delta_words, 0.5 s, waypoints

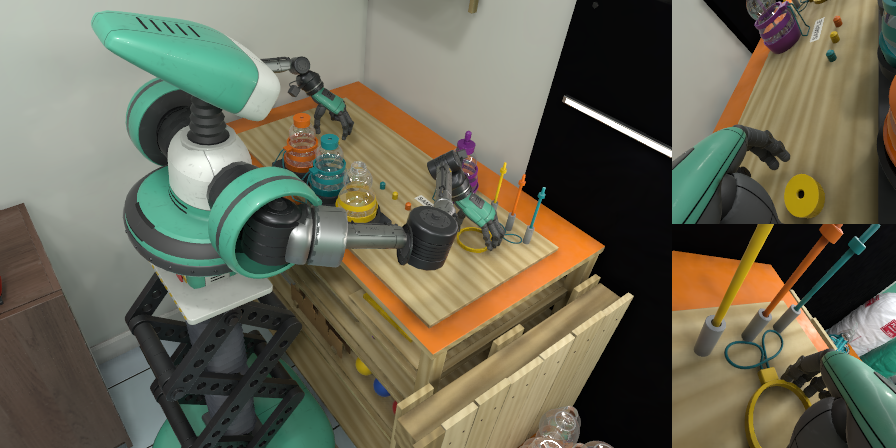R 371 962 1050, 1 100 0, 91 -1 -42, 79, tips 15 1 124, 21 93 126, 4 96 125, -13 92 121, -28 92 108. L 3 924 1461, 0 100 0, -96 0 27, 68, tips 15 -5 125, 24 -88 126, 6 -88 126, -10 -40 66, -21 -39 60. Base. Camera 1848, 1 66 75, 100 -2 0

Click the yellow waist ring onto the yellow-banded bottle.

R up 55 near 1 tipaway 0 close 15t502538496i499481500m501488500r501493500l500499500 L right 1 near 1 tipaway 0 open 1t501501500i500500500m500500500r500500500l500500500 B501500500
